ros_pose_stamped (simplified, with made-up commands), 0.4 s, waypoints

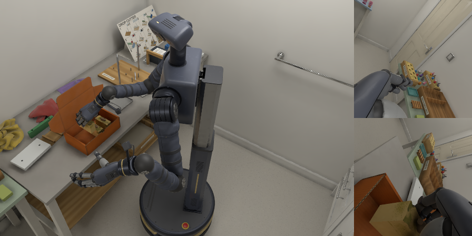R 523 47 148, 49 -15 -86, 40 91 6, 29, tips 16 24 124, 21 67 125, 4 68 125, -13 69 122, -28 65 109. L 311 492 413, 87 -42 -25, -41 -91 7, 96, tips 15 12 123, 21 -106 124, 4 -106 125, -13 -107 122, -28 -104 102. Base. Camera -74 1093 1312, 7 -71 -70, -99 -14 4
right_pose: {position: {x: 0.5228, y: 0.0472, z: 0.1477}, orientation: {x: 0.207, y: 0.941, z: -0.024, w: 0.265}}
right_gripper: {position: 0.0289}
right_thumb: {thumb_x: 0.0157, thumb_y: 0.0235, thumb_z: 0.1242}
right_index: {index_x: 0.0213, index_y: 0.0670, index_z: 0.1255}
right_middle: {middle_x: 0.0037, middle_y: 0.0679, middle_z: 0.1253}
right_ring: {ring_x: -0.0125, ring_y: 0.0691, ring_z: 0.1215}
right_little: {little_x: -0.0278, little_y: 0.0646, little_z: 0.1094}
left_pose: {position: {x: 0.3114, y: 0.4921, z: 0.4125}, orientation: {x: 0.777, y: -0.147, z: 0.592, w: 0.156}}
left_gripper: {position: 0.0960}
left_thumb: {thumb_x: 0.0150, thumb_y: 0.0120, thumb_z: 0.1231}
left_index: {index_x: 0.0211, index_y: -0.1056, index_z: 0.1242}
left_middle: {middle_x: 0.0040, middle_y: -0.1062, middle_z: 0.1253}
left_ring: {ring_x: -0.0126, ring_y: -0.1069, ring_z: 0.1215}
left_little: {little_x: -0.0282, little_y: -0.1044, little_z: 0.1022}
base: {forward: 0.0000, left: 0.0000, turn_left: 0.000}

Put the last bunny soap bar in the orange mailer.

right_pose: {position: {x: 0.5301, y: 0.0562, z: 0.1278}, orientation: {x: 0.211, y: 0.944, z: -0.027, w: 0.252}}
right_gripper: {position: 0.0139}
right_thumb: {thumb_x: 0.0152, thumb_y: 0.0445, thumb_z: 0.1183}
right_index: {index_x: 0.0208, index_y: 0.0552, index_z: 0.1223}
right_middle: {middle_x: 0.0040, middle_y: 0.0614, middle_z: 0.1232}
right_ring: {ring_x: -0.0129, ring_y: 0.0671, ring_z: 0.1212}
right_little: {little_x: -0.0277, little_y: 0.0652, little_z: 0.1094}
left_pose: {position: {x: 0.3110, y: 0.4912, z: 0.4130}, orientation: {x: 0.776, y: -0.148, z: 0.593, w: 0.156}}
